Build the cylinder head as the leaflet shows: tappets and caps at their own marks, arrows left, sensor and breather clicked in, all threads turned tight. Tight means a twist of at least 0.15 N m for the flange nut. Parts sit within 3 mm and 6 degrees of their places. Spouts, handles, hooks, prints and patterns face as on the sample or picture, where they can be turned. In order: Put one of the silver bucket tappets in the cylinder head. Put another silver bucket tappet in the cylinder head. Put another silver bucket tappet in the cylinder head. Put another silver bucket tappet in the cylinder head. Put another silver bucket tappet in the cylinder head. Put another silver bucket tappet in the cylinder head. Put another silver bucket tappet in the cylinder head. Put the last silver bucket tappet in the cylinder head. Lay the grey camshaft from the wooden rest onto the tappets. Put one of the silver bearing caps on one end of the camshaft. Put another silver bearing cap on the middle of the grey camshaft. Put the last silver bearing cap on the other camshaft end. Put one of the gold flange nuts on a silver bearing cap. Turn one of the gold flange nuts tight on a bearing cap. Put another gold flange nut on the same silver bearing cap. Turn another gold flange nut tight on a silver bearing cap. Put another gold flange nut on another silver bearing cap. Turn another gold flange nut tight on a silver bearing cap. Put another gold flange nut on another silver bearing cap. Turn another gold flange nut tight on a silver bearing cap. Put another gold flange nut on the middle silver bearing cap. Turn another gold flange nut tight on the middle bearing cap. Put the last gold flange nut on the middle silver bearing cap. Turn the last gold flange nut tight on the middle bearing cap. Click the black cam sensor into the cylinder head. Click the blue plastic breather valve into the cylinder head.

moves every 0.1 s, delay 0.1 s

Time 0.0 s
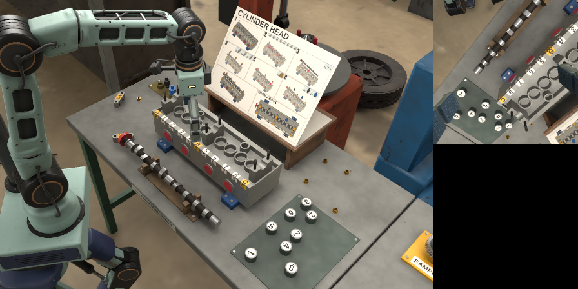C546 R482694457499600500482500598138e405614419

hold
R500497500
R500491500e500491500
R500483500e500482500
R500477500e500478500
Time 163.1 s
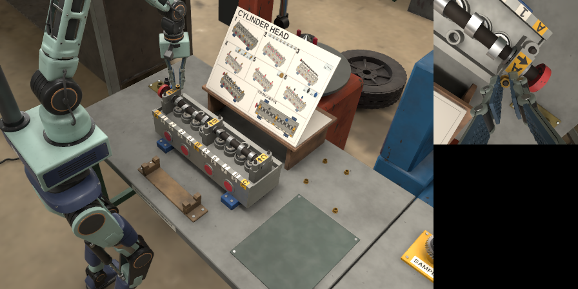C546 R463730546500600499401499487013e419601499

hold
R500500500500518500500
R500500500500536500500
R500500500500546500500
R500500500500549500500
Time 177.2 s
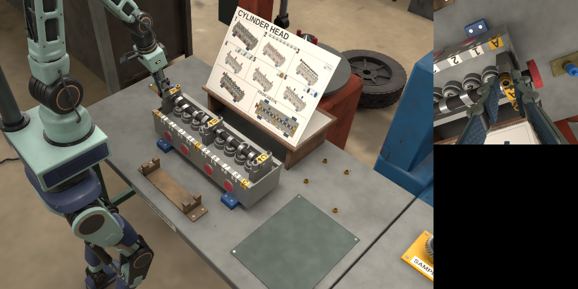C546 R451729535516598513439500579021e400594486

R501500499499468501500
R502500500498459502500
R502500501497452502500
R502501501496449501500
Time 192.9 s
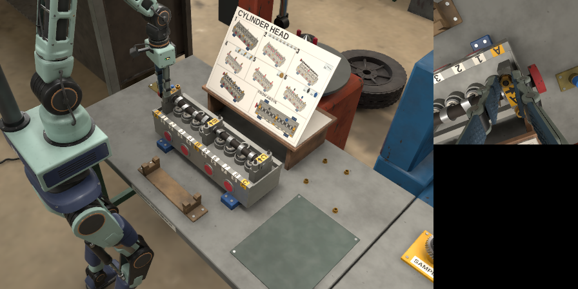C546 R452729536500600500435500576021e411597492

R500500500500444500500
R500500500500444500500
R500500500500445500500
R500500500500445500500
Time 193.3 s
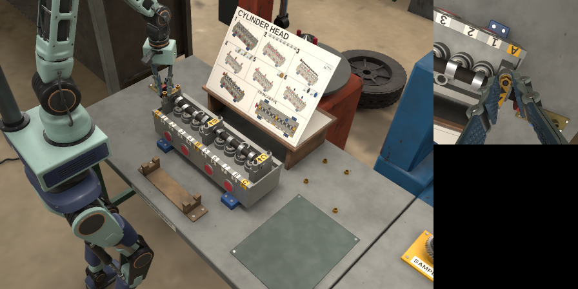C546 R452729536500600500400500503021e412597490

R500500500500444500500
R500500500500445500500
R500500500500444500500
R500500500500444500500
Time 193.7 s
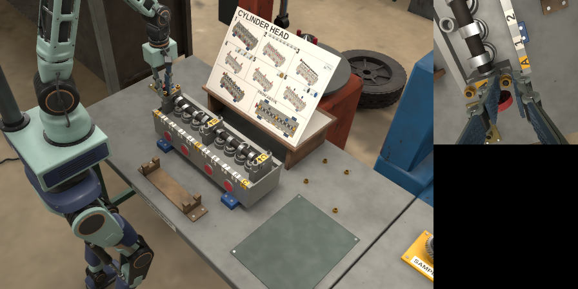C546 R452729536500600499430500429021e414597489

R500500500500445500500
R500500500500445500500
R500500500500445500500
R500500500500444500500
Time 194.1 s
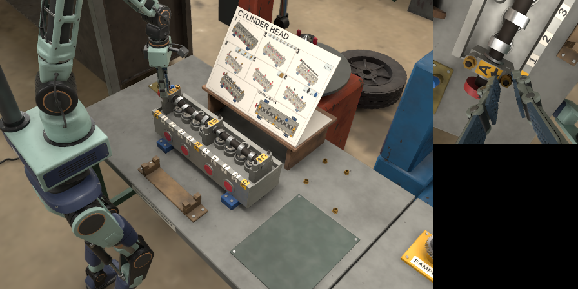C546 R452729536500600499505499400021e416597487

R500500500500447500500
R500500500500461500500
R500500500500476500500
R500500500500489500500
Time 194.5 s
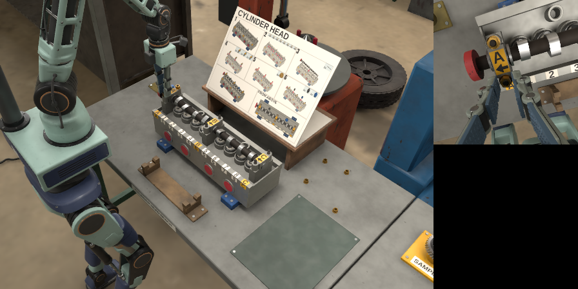C546 R452729535500600499571499430021e418598485

hold
hold
R500500500500500501479
hold
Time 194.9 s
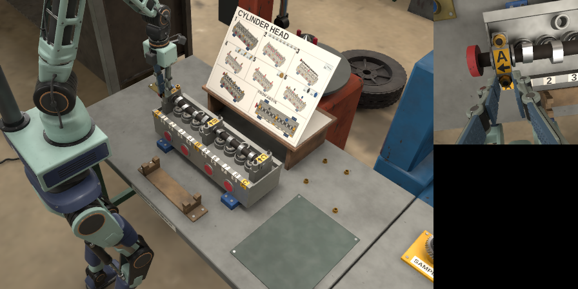C546 R452729535500600499578499437021e418598484

hold
hold
R500500500
hold
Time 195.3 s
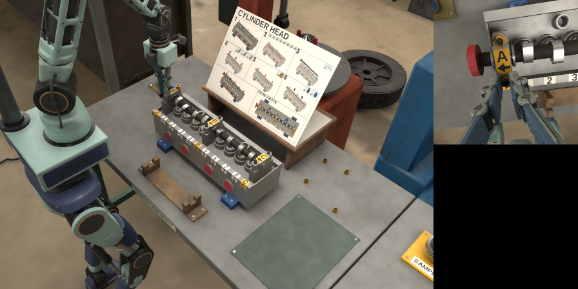C546 R452730535499600499578500437013e419598484

hold
hold
R500500500500520499500
R500500500500540499500
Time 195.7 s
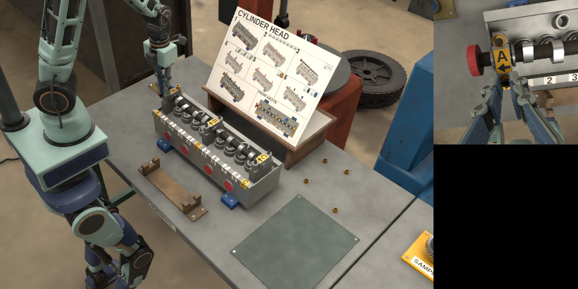C546 R452730535499600499578500437013e419598484

R500500500500550500500
R500500500500554500500
R500500500500555500500
R500500500500556500500
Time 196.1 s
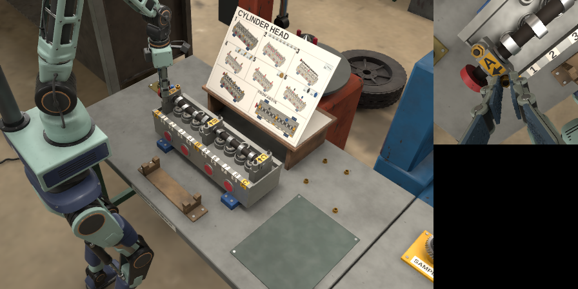C546 R452730536500600500520500402013e416597486

R500500500500556500500
R500500500500556500500
R500500500500555500500
R500500500500556500500
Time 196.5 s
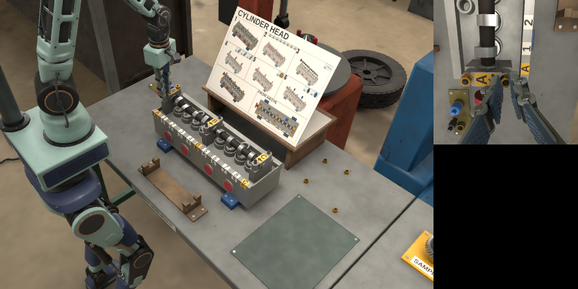C546 R452730536500600500450500413013e414597488

R500500500500556500500
R500500500500555500500
R500500500500555500500
R500500500500555500500
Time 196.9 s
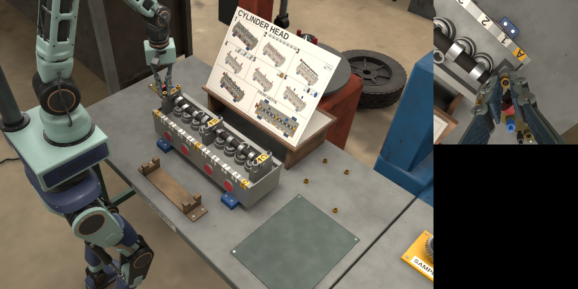C546 R452730536500600500401500489013e412597490

R500500500500556500500
R500500500500555500500
R500500500500556500500
R500500500500556500500
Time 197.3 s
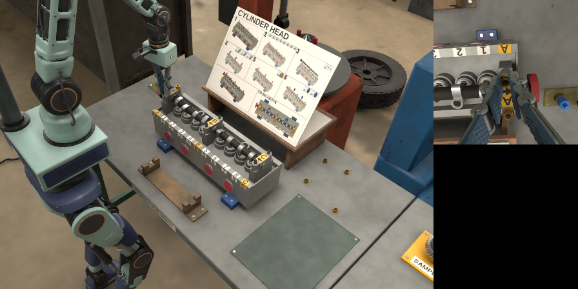C546 R452730536500600500424500565013e410597492

R500500500500556500500
R500500500500555500500
R500500500500555500500
R500500500500556500500
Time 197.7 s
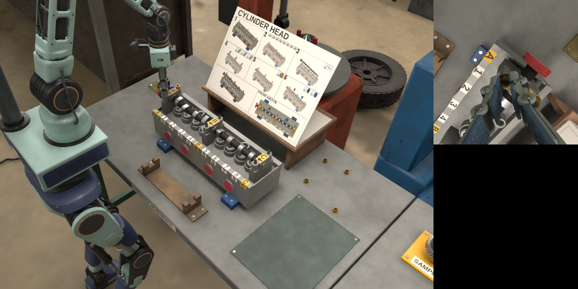C546 R452730536500600499497501600013e409597493

R500500500500556500500
R500500500500555500500
R500500500500556500500
R500500500500556499500
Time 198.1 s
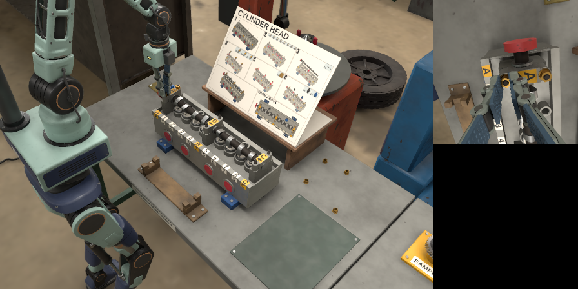C546 R452730536499600499572501570013e408597495

R500500500500555499500
R500500500500556500500e499500501
R500500500500556499500
R500500500500554499500
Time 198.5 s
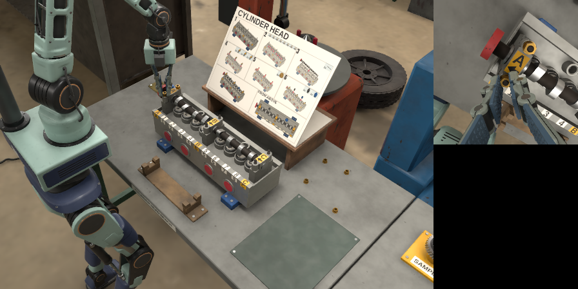C546 R452730536499600499600501494013e407597496

R500500500500539500500
R500500500500524500510
R500500500500512500508
hold
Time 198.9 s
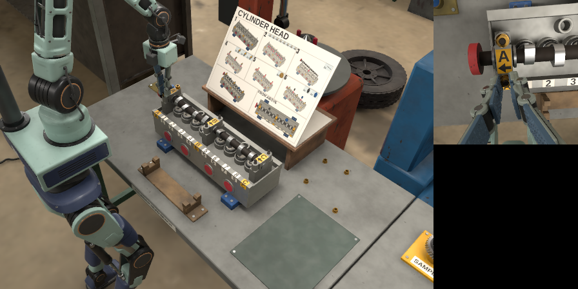C546 R452730536499600500580500440014e405597497

hold
R500500500500497500500
R500500500500482500500
R500500500500465500500
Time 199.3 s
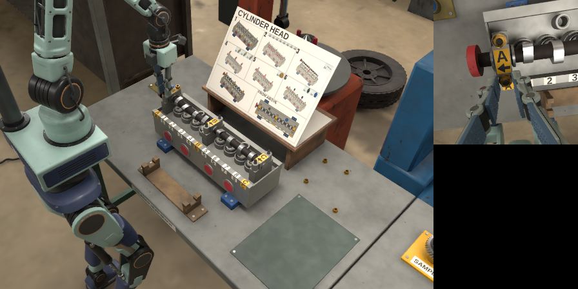C546 R452730536499600500578500438021e405597497

R500500500500454500500
R500500500500450500500
R500500500500449500500
R500500500500448500500
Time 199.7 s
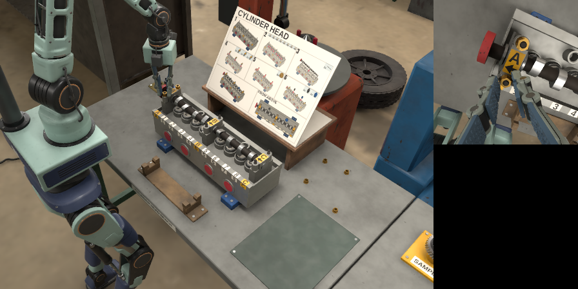C546 R452730536500600499600500495021e407597496

R500500500500448500500
R500500500500449500500
R500500500500449501500
R500500500500448501500
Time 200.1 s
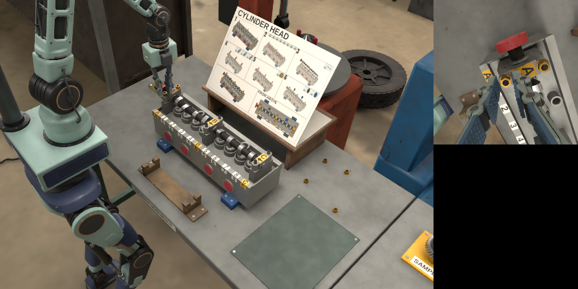C546 R452730536500600500581500558021e408597495

R500500500500448500500
R500500500500448500500
R500500500500449500500
R500500500500449500500
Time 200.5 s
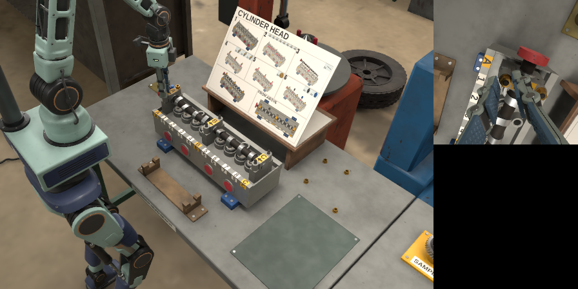C546 R452730536500600500508500600021e409597493

R500500500500449500500
R500500500500451500500
R500500500500464500500
R500500500500478500500
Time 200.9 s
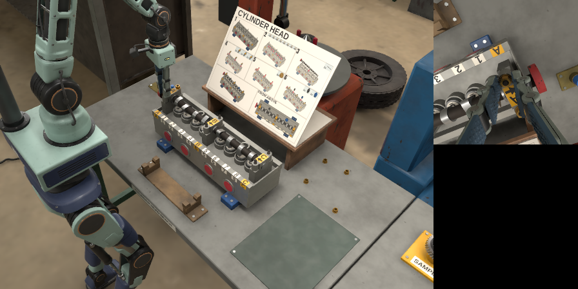C546 R452730536500600500444500583021e411597492

R500500500500490500500
R500500500500497500500
hold
R500500500500500500479
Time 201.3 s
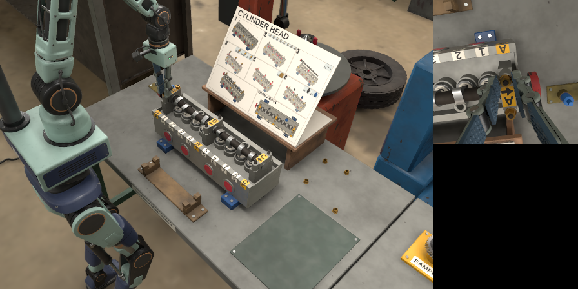C546 R452730536500600500422500563021e411597491

hold
hold
hold
hold
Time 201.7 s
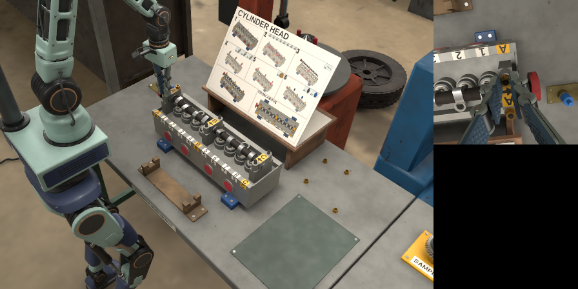C546 R452730536500600500422500563014e411597491

hold
hold
R500500500
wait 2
R500500500500519500500
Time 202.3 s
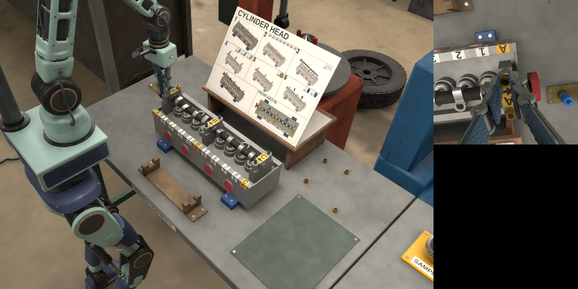C546 R452730536500600500422500563013e411597491

R500500500500537500500
R500500500500548500500
R500500500500552500500
R500501500500553500500
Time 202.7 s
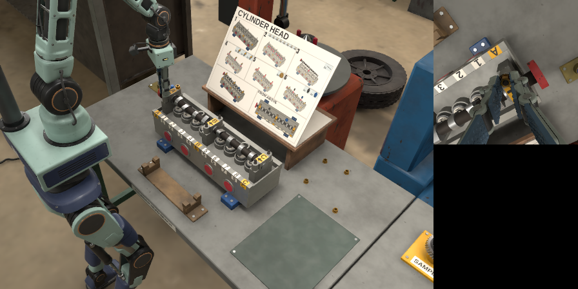C546 R452730536500600500456500590015e410597492

R500501500500552500500
R500500500500551500500
R500500500500551500500
R500500500500552500500
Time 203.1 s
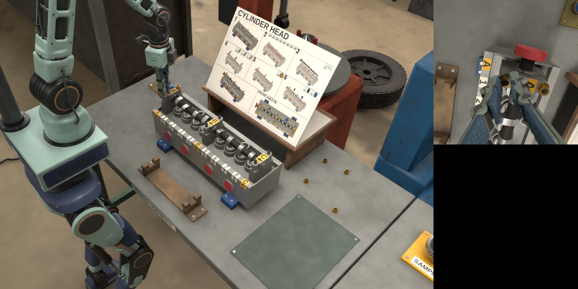C546 R452730536500600499540501592014e409597494

R500500500500552500500
R500500500500553500500
R500500500500550499500
R500500500500536499500
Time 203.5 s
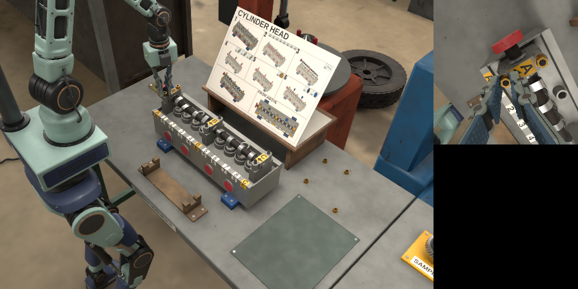C546 R452730536499600500592501538014e407597496

R500500500500522500500
R500500500500511500500
hold
hold
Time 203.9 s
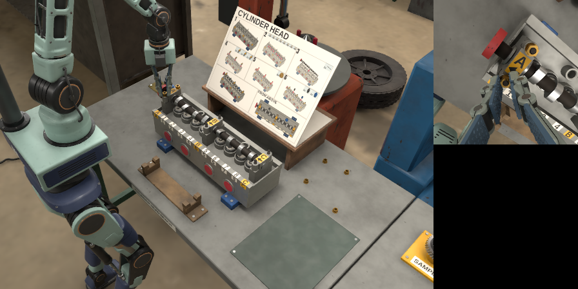C546 R452730536500600500599500511014e407597496

R500500499500501500512
hold
hold
hold
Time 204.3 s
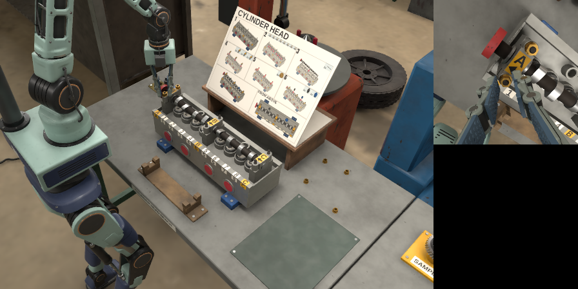C546 R452730536500600500599500511026e407597496

hold
R500496501
R500491500
R500485500
R500482500
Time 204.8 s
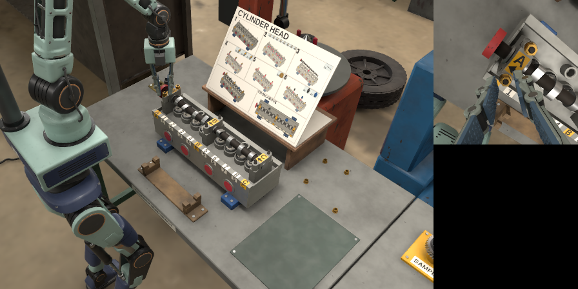C546 R452728536500600500599500511026e406596495

R500484500
R500490500
R500495500
hold
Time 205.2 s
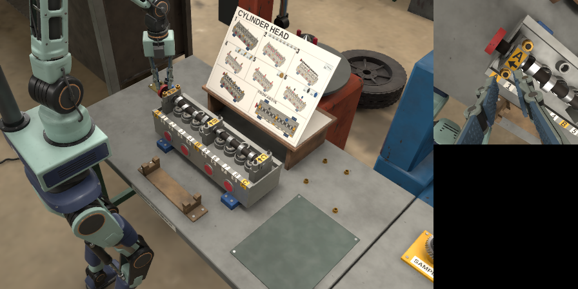C546 R452722535500600500599500510026e403595491

hold
hold
B500499500
B500497500
B500493500
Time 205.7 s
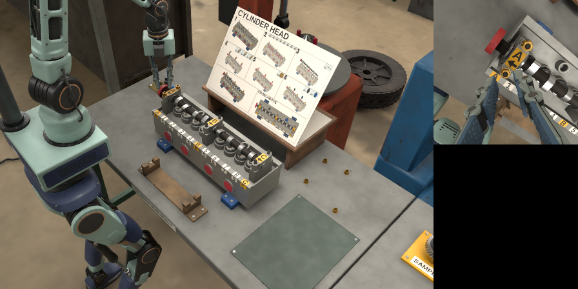C546 R452721535500600499599500510026e403595491

B500490500
B500486500
B500483500
B500480500
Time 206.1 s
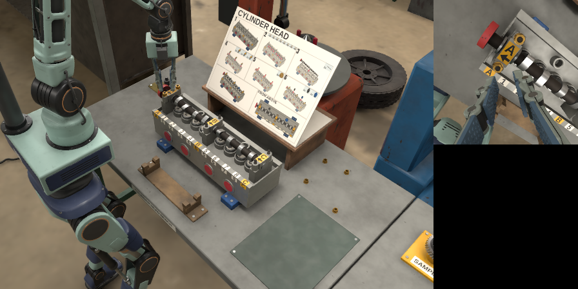C546 R456721532500600499599500510026e406595488

B500477500
B501474500
B501472500
B500470500
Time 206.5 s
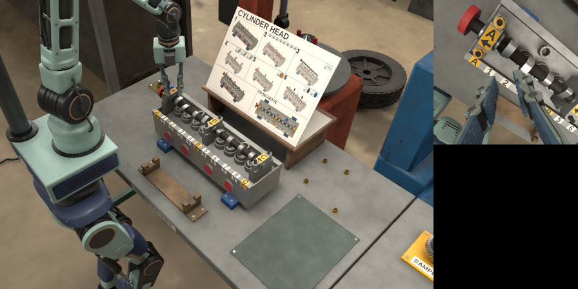C546 R462721525500600499599500510026e412595481

B500468500
B500466500
B501463500
B501462500
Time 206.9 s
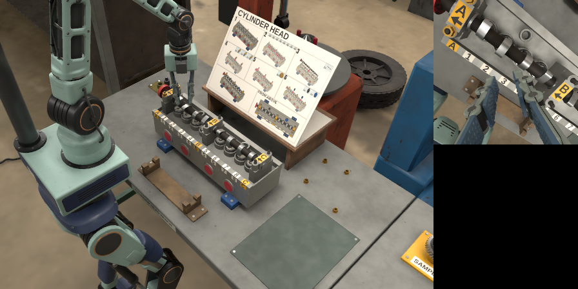C546 R471721515500600499599500510026e422595470

B500462500
B500461500
B500461500
B501461500
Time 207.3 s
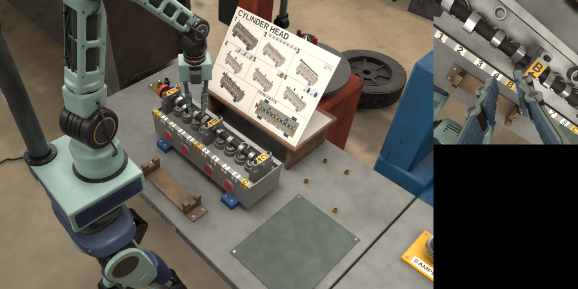C546 R482721503500600499599500510026e433595458

B501461500
B500461500
B500463500
B500464500
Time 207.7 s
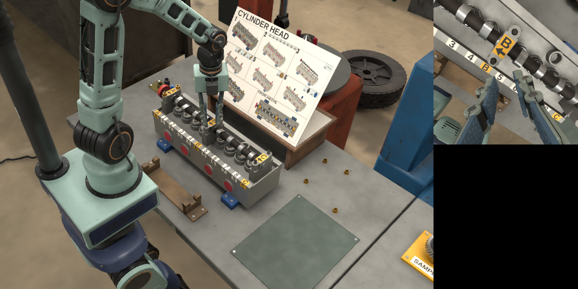C546 R495721489500600500599500510026e445595446

B501466500
B501467500
B500469500
B500471500
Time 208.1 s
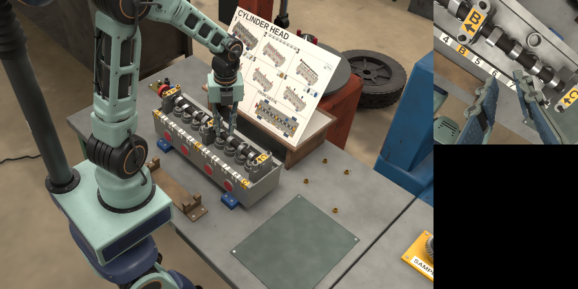C546 R504721480500600500599500510026e455595435

B500474500
B500477500
B500480500
B500483500
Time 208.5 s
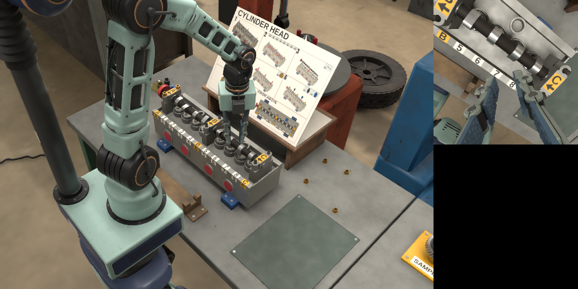C546 R513721470500600500599500510026e463595426

B501486500
B501489500
B500493500
hold
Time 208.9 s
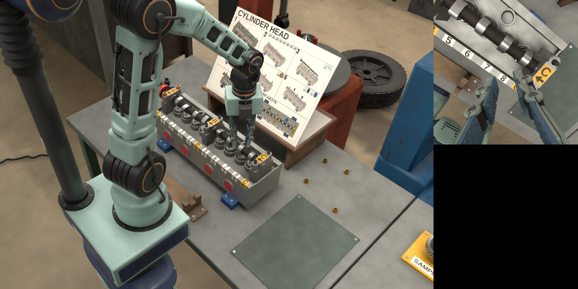C546 R517721466500600500599500510026e467595422

hold
hold
hold
hold
R504500501500495500500
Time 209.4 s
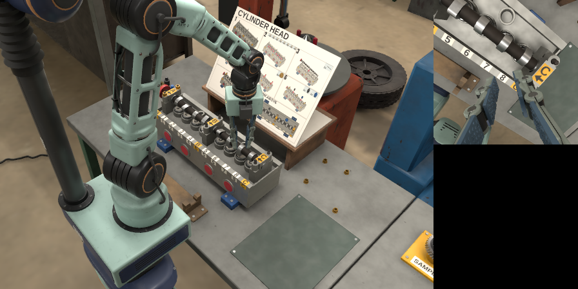C546 R517721466500600500599500510026e468595421

R509500502500487500500
R516501503500477500500
R522501505500468500500
R527501506500461500500
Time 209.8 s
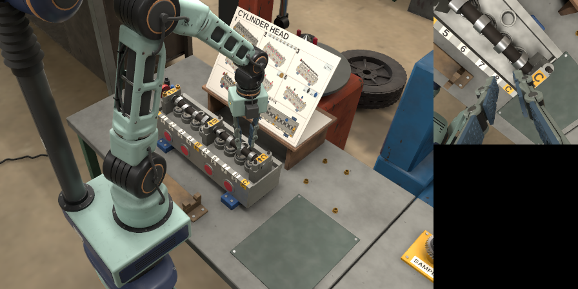C546 R520721467500600500596500529026e470596423

R529501506500457500500
R529501506500456500500
R529501506500456500500
R530502506500457500500
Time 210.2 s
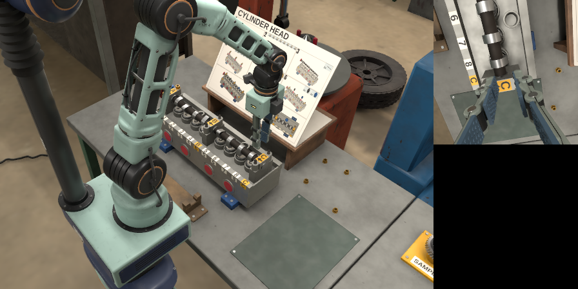C546 R532722470499600499561501579026e478599428

R530503506501457500500
R529506507501457500500
R529509507500456499500
R529513506500457499500
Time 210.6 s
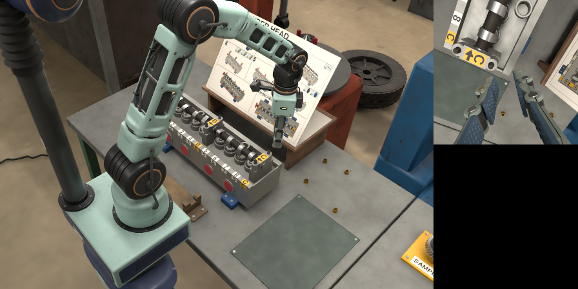C546 R545723473499600500502500600026e488603431

R529516506501457500500
R529519506501457500500
R529521506500457499500
R529522506500457499500
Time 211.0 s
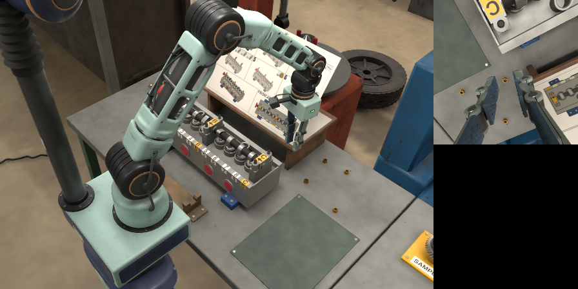C546 R558730476499600500441499581026e501611433

R529525506500457499500
R527531505501460500500
R522537505501467500500
R515546504501477499500
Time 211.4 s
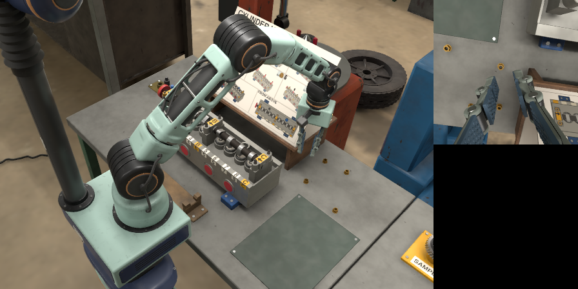C546 R570741478499600499405499531026e514622434

R508550502500487499500
R503548501
R501541500
R500528500501500499500
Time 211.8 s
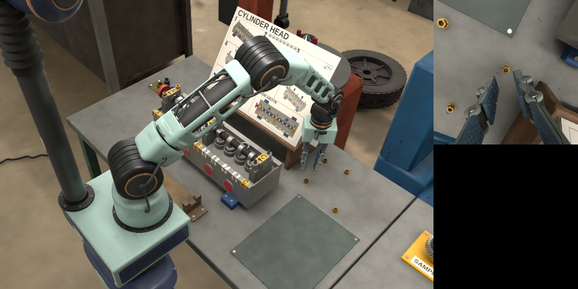C546 R575761479499600499400499508026e524635437

R500516500
R500507500
hold
R500500500
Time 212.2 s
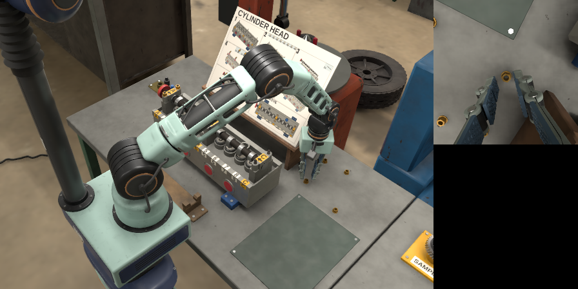C546 R575770479499600500400499508026e527640439

hold
hold
R500502500
R500505501500499500500
R500509502500498500500
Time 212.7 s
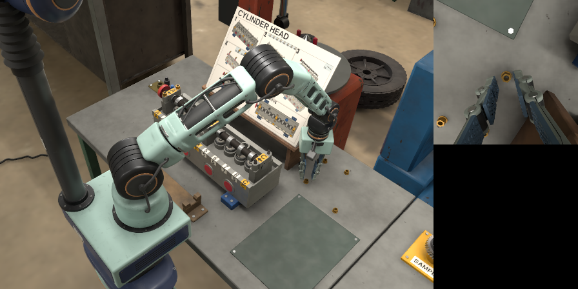C546 R575771479499600500400499508026e527640439

R500511503500497500500
R500510502
R500509501
R500507500
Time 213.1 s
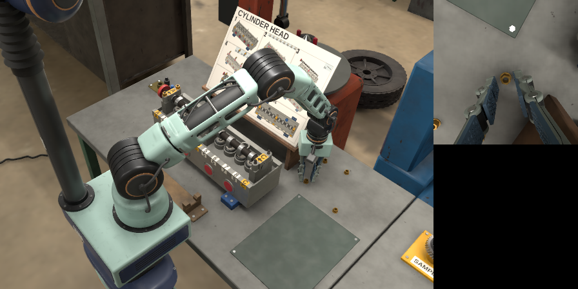C546 R575775480499600500400499505026e528643440

R500506500
hold
R500502499
R500501499500500500474
